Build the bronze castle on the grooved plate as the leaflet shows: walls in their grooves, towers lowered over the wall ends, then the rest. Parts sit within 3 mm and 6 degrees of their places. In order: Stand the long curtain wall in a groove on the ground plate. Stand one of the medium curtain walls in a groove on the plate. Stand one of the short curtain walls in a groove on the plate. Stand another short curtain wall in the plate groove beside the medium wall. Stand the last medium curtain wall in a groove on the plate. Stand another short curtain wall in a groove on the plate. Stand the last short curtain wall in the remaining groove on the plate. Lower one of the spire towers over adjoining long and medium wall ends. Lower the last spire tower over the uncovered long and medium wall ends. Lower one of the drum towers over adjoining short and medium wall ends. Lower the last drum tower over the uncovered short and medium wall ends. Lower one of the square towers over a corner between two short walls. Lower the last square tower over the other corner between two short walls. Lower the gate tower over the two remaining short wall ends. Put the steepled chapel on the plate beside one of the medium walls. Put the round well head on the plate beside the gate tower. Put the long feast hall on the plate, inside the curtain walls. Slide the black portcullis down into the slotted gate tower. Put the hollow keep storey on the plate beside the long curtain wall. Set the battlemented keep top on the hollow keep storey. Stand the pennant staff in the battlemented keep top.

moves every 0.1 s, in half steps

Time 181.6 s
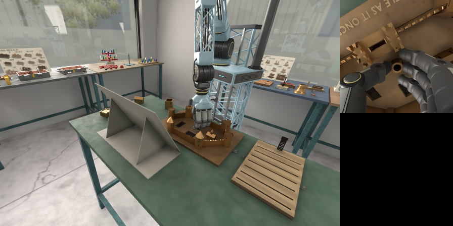C528 R539607428503600493529493404019t500480676i530513676m500522678r470515676e535427463

hold
R500498500t500503499m500495499
R500498497t500499500m500499500
Ri500501500m500501500r500501500
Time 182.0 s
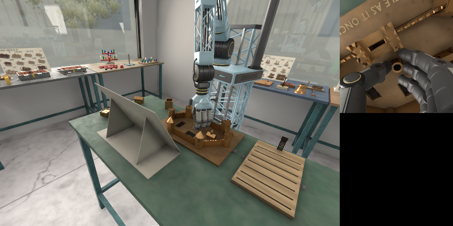C528 R539607428503600493528493404020t500479676i530513676m500522679r470515676e535427463

R500496497t500499500
R502478499t500499500i500502500m500501500r500502500
R500454500t500499500i500502500m500501500r500502500
R492430507500504500500t500495499i500506500m500505499r500506500
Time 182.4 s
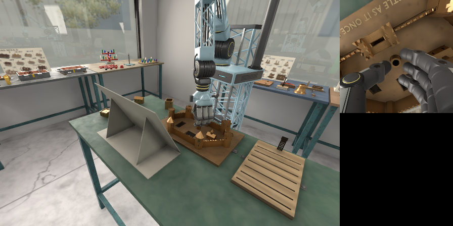C528 R539600428503600493528493404023t500478676i530515676m500523679r470516676e534423468

R483418514500510500500t500492500i500512501m500508500r500511501
R468424530497518500500t500489500i500515501m500510499r500514501
R454436545496528498500t500487500i500516501m500511500r500515501e502454594
R441454557493536495500t500487500i500515501m500512500r500514501e500464585
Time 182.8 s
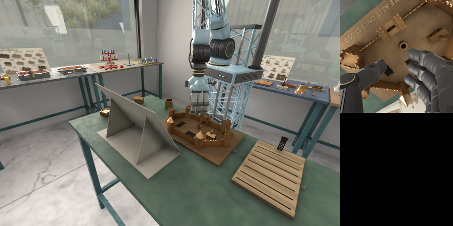C528 R531585435501600490512490401045t500466676i530531677m500535678r470531678e535412488

R429474564493542495500t500487500i500514501m500512500r500513501e488478577
R424492568493546495500t500487500i500513500m500512500r500513500e475490569
R424500568493546495500t500487500i500512500m500512500r500512500e470496563
R426502570492544494500t500487500i500512500m500512500r500512500e472498559
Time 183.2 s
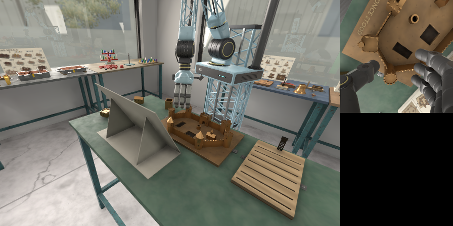C528 R515583450501599484478485404073t500452676i530546678m500549678r470546678e530409504

R424502571492544494500t500487500i500512500m500512500r500512500e472500559
R424502571492546494500t500487500i500512500m500512500r500512500e472502562
R427502569492544494500t500487500i500512500m500512500r500512500e470506563
R429504567492542494500t500487500i500512500m500512500r500512500e471508565
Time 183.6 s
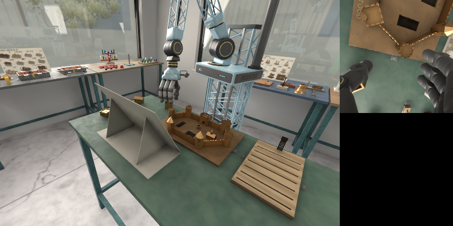C528 R498583465500597478447481418101t500438676i530560678m500563678r470560678e524410518

R427504569493544492500t500487500i500512500m500512500r500512500e473510566
R426504570492544491500m500508500e474512565
R426502570491544489500m500503500e476512566
R424502568491544489500e475516569
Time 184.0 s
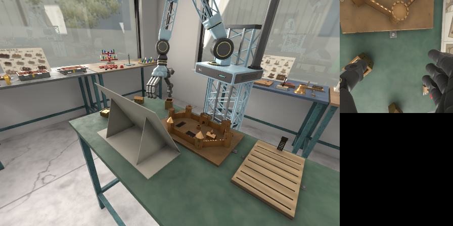C528 R482584480499596472421481441120t500428676i530570678m500572678r470570678e518412532

R426504570491544489500e475520572
R423504573491544489500e478520569
R423502573490544488500e480522565
R421502574488546486500
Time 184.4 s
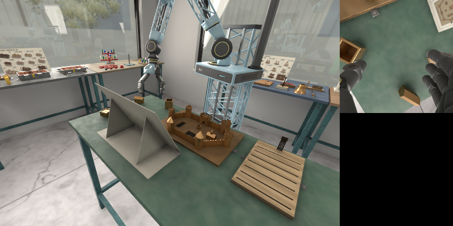C528 R465585495497594465405486472121t500427676i530570678m500571678r470570678e513416547

R421504574490546485500
R423504573490544485500
R423504570490542485500
R424506568490542485500
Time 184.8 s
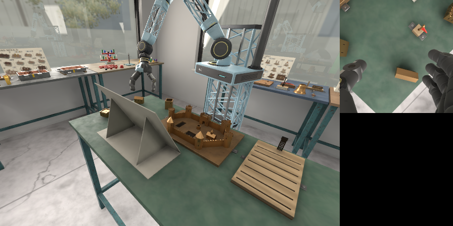C528 R448585511496591459400498505121t500427676i530570678m500571678r470570678e508422557

R441516557491534487500
R458526540495524491500
R477528520497512497500
R494524505
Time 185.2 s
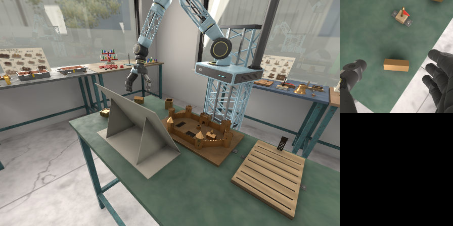C528 R440591518495590456402504520121t500427676i530570678m500571678r470570678e502429562

R500514500
R502506499500500500500
hold
hold
hold
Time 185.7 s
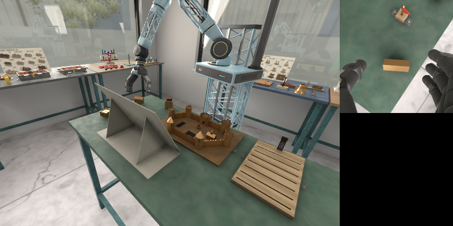C528 R441592518495590456402504520121t500427676i530570678m500571678r470570678e501430563

R501516502t500505500i500497500m500497500r500497500
R501534504t500508500i500494500m500494500r500494500
R500542503500502500500t500511500i500490500m500491500r500490500
R501542502t500510500i500489500m500489500r500489500
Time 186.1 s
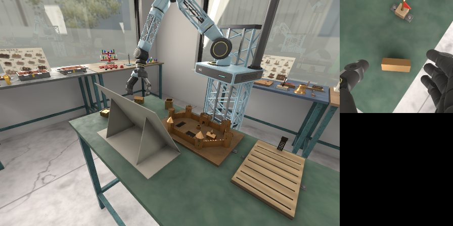C528 R441598519495590456402504521109t500433676i530565678m500566678r470565678e498434566

R501538502i500488500m500489500r500488500
R500534500t500505500i500488500m500489500r500488500
R500524500t500505500i500488500m500489500r500488500
R502516499t500506500i500488500m500488500r500488500
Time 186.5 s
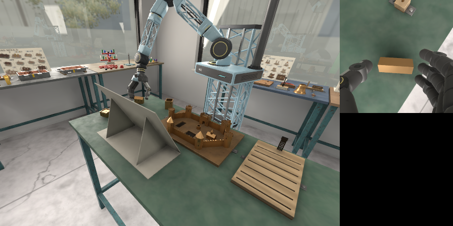C528 R441605519495590456402504521090t500440676i530551678m500553678r470551678e493440568

Rt500508500i500488500m500488500r500488500
Rt500509500i500488500m500488500r500488500
Rt500509500i500488500m500488500r500488500
Rt500510500i500488500m500488500r500488500
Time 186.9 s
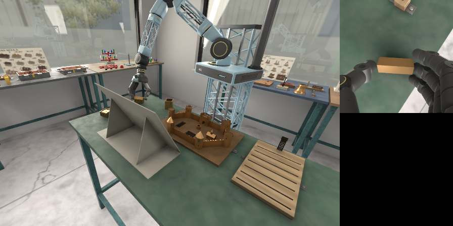C528 R441606519494590456402504521071t500447676i530539678m500542678r470539678e493441569

Rt500511500i500488500m500501500r500488500
Rt500503500i500495500m500502499r500495500
Rt500499500i500495500r500495500
Rt500505499i500498499m500492499r500498499
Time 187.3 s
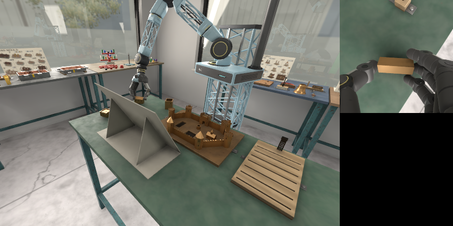C528 R441606519494590456402504521067t500452676i530527678m500543678r470527678e493441569

Rt500516497i500493498m500486498r500493498
Rt500528493i500489496m500482497r500489496
R500500500t500530492i500489496m500482496r500489496
Rt500529493i500490497m500478496r500490497
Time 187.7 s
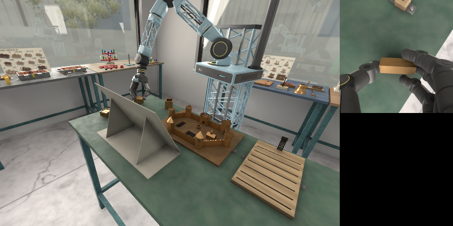C528 R441606519494590456402504521062t500459675i530518675m500544678r470518675e493441569

Rt500525494m500473495
Ri500496499m500469494r500495499
R500498500m500468494
R500480500i500498500
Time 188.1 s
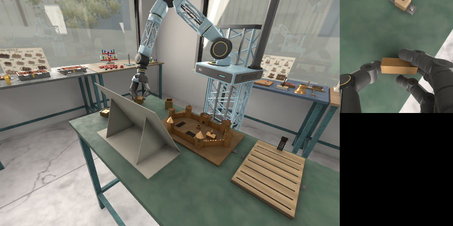C528 R441606519494590456402504521062t500462675i530512673m500547679r470511673e493441569

R505460493502504499500
R522444473506516495500t500522494m500466493
R542436453509530489500
R551450443512538490500
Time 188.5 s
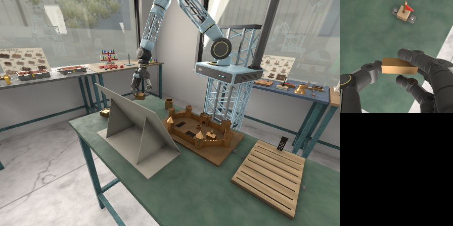C528 R447595512492592462407507537062t500463675i530511673m500548679r470510673e500430559

R554468443512540490500
R551480445511538491500
R545484451510536494500
R542484453509532495500
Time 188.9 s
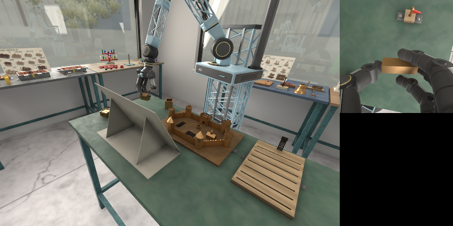C528 R456592502489595471420509559062t500463675i530511673m500548679r470510673e507420540

R539484456507530496500
R534486463507526496500
R532488467506524498500
R528488468506522498500
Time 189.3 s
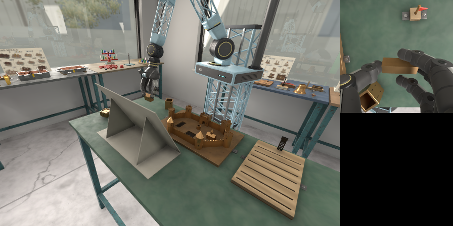C528 R464590493485597479436507577062t500463675i530511673m500548679r470510673e513416526

R529488469506522498500
R526488469504520499500
R525488473504518499500
R521488479506516500500
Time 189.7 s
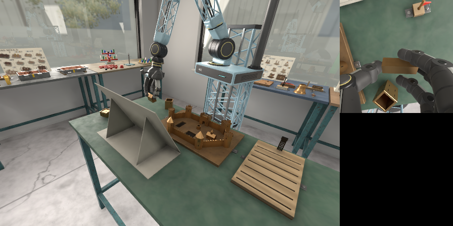C528 R469588487484597484448506586062t500463675i530511673m500548679r470510673e519413513

R522490476504516502500
R523492477503516500500
R521492479504516499500
R520490477506516500500
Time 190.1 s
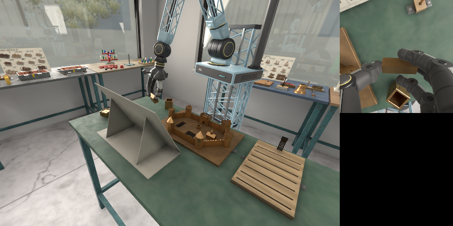C528 R473587482482598489459503591062t500463675i530511673m500548679r470510673e526412502

R522490476504516502500
R521492479503516500500
R520492483503516500500
R520492477504514502500
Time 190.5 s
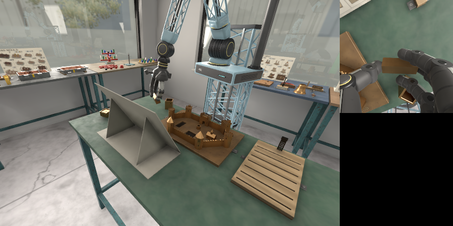C528 R477586478481598492470502595062t500463675i530511673m500548679r470510673e535411490

R520492477504514502500
R520492480504516502500
R518492481504516502500
R521490479504516502500
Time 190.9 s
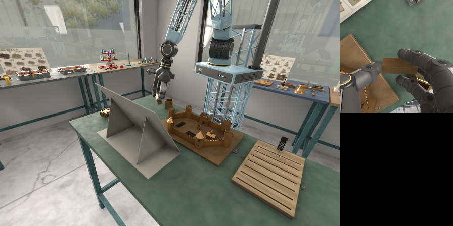C528 R482585472479598497482499598062t500463675i530511673m500548679r470510673e545412479

R521490479503516503500
R520492477503516503500
R520492480503516503500
R520492477504516502500
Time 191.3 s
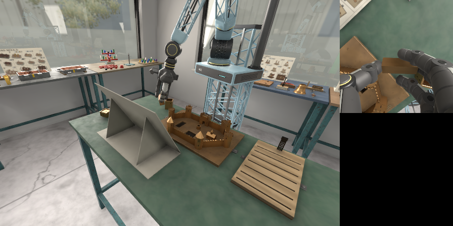C528 R486583467478597501495497600062t500463675i530511673m500548679r470510673e556414468

R523492477504516502500
R522490476503518503500
R523490475504518505500
R525490473504518505500
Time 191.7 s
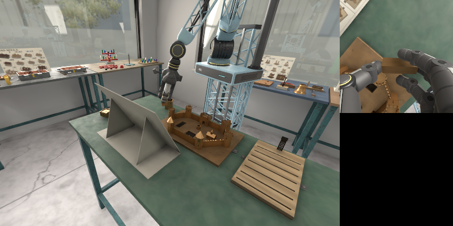C528 R490582463476597506507496600062t500463675i530511673m500548679r470510673e571419457

R526490472504520505500
R525490473502520506500
R526490472502520506500
R529490467502524506500
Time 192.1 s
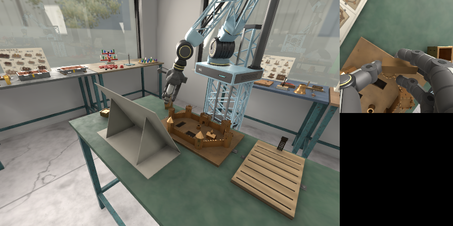C528 R497580456474596512524495597062t500463675i530511673m500548679r470510673e588426448

R532488461504526507500
R534488460505526509500
R537488460504528510500
R540488455502532511500
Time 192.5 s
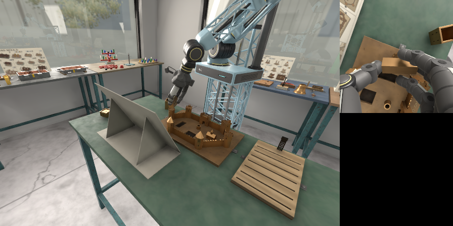C528 R503579448471594519542495591062t500463675i530511673m500548679r470510673e611439439

R545488451503536513500
R545504448503534513500
R542526453503532513500
R529548467502524509500
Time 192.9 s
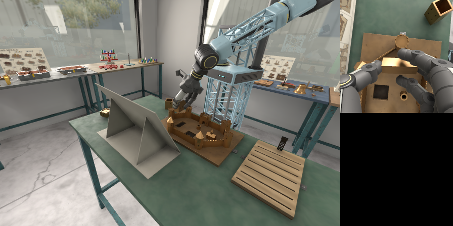C528 R513582436468590529566499575062t500463675i530511673m500548679r470510673e634460433

R517564483501512504500e515570471
R503568495500504503500
R498564501t500521495i500499500m500464492r500499500
R500550503
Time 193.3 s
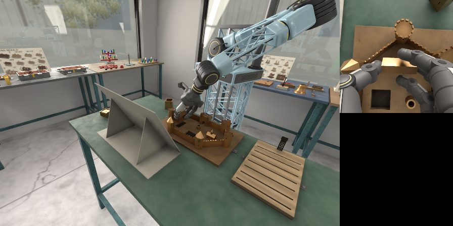C528 R515595435467589531569500573062t500463675i530511673m500548679r470510673e635473427

R501532502
R501514502
R501502502
R500498500
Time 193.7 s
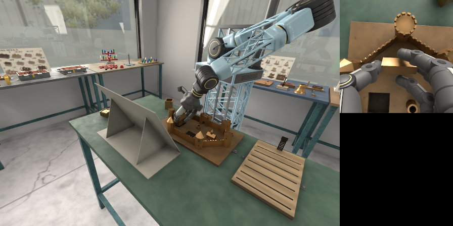C528 R515601435467590530568500573062t500462675i530510673m500548679r470510673e633475425

R500496500
hold
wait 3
R503496500
R504498499501502502500
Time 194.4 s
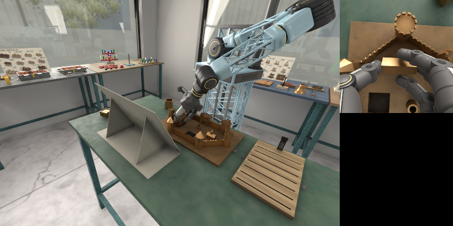C528 R515601435468590530568500573062t500462675i530510673m500548679r470510673e633475425

R504502499
R503504500503500500500
R500504500
R500506500
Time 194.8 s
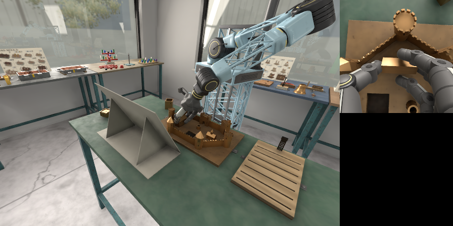C528 R515602435467589531569500573062t500462675i530510673m500548679r470510673e634477425

R500506500
R501506502
hold
hold
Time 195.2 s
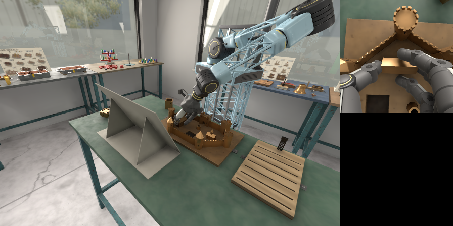C528 R515604435467589531569500573062t500462675i530510673m500548679r470510673e634478424

hold
R503502503t500515496m500478496
R504500505t500504499m500492499
R505498506t500499500m500501500
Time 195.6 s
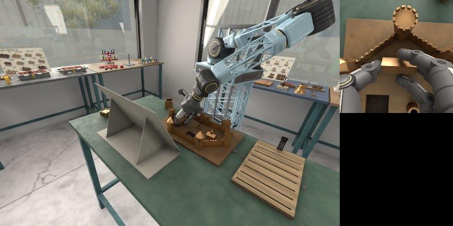C528 R515604435467589531569500573063t500462675i530510673m500548679r470510673e634478424

R505500506i500501500r500501500
R505500506t500501500i500502500m500502500r500502500
R505496506t500501500m500502500
R505480506t500500499i500504500m500504500r500504500
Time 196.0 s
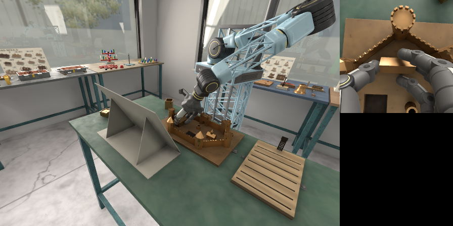C528 R516604436467589531569500573068t500457676i530511673m500549679r470511673e634477425

R505460503502498499500t500497499i500513502m500507499r500513502
R522438494502486493500t500493500i500522504m500510499r500522504
R541430483507470486500t500489500i500525504m500511499r500526504
R563448472511454480500t500492500i500525503m500507499r500526503e529430552
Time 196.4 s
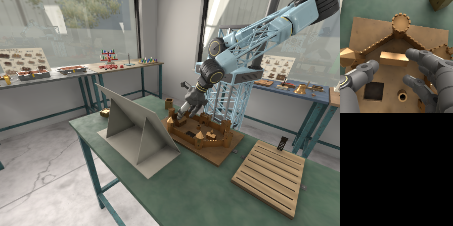C528 R521592434468590529560495580084t500451676i530530677m500558679r470530676e638466432

R576472463513442475500t500497500i500518501e523434551
R584484459515436474500t500501500m500499500
R585486461513436475500t500503500m500498500r500505500
R585490461510434475500m500497500
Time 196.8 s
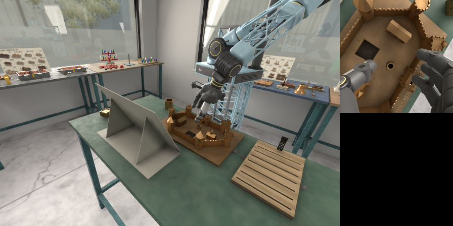C528 R536588427472592526522480596090t500447676i530546678m500561678r470546678e642452443

R585490461510434475500m500497500
R583490462510434475500m500497500
R583488462509434477500m500497500
R585488461507434478500m500497500
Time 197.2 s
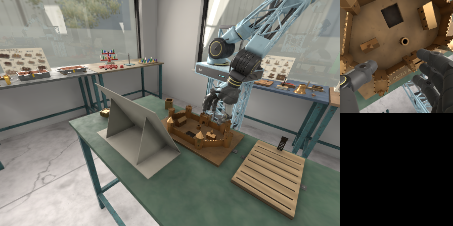C528 R557585417478595520463473589085t500449676i530547678m500557678r470548678e640439453

R585488461506434479500m500496500
R585490461504434480500
R583490462504432480500m500496500
R583488462503432482500m500497500
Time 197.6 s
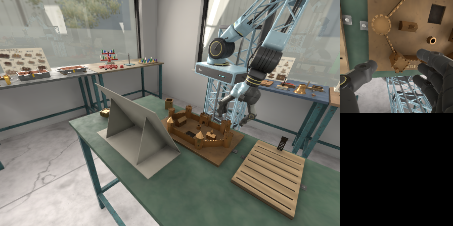C528 R576583409483598514421478557081t500449676i530547678m500554678r470548678e636430460

R582488460501432483500m500497500e480472520
R583490462502432485500m500497500e482478516
R585490461501432486500m500497500e476480513
R585488461498432486500m500497500e475480511
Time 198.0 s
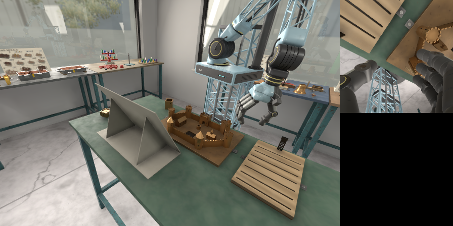C528 R594581400487599508401487508078t500449676i530547678m500551678r470548678e632425464

R585488461498430486500e477484507
R583490462498430489500
R582490460496432490500m500499500
R583490462496432490500
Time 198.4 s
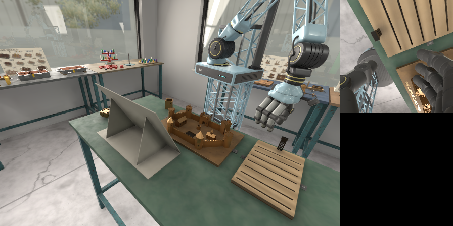C528 R613579391493600502410494457076t500449676i530547678m500549678r470548678e629422465

R578496464495434491500
R557522474498454494500
R531546487499476496500
R512544495497490497500
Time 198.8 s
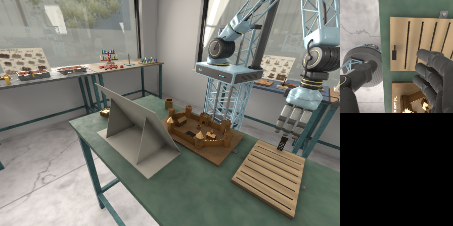C528 R626583385497600498431497428076t500449676i530547678m500549678r470548678e627425460

R498530501
R497514503
hold
R500502500
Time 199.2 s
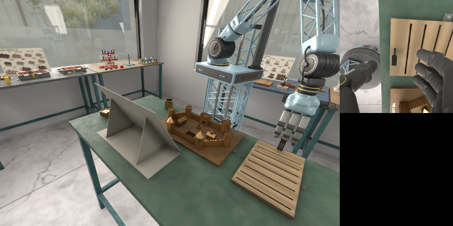C528 R626587385498600497432496427076t500449676i530547678m500549678r470548678e627427458

hold
hold
hold
R498510501t500502500i500498500m500498500r500498500
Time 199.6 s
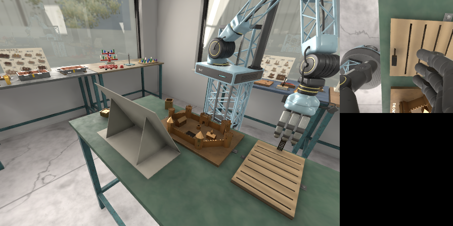C528 R626587385498600497432496427076t500449676i530547678m500549678r470548678e627427458

R498522501t500505500i500495500m500495500r500495500
R498528501t500509500i500491500m500491500r500491500
R498526501t500511500i500489500m500489500r500489500
R498522501t500512500i500488500m500488500r500488500
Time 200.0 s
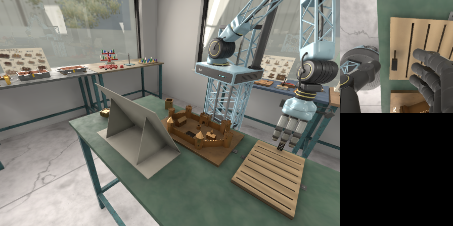C528 R626593385498600497432497427059t500458676i530538678m500539678r470539678e628429455

R500518500t500512500i500488500m500488500r500488500
R500510500t500512500i500488500m500488500r500488500
Rt500512500i500490500m500489500r500490500
Rt500506499i500498500m500497500r500498500
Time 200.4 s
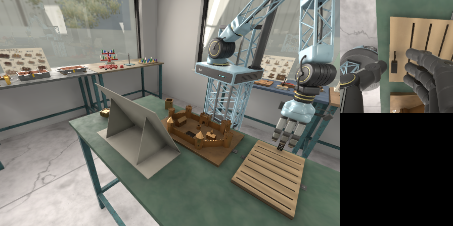C528 R626595385498600497432496427032t500471676i530525678m500526678r470526678e628431453

Rt500501500i500499500m500499500r500500501
Rt500511500i500510500m500492500r500510500
R500500500t500512500i500510500m500488497r500510500
Rt500511500m500488497
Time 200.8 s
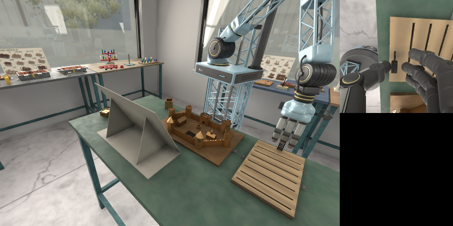C528 R626595385498600497432496427015t500479676i530533678m500518677r470534678e628431453

Ri500505500m500487496
Rm500489497
Rt500503500m500489497
Rt500504500m500488496
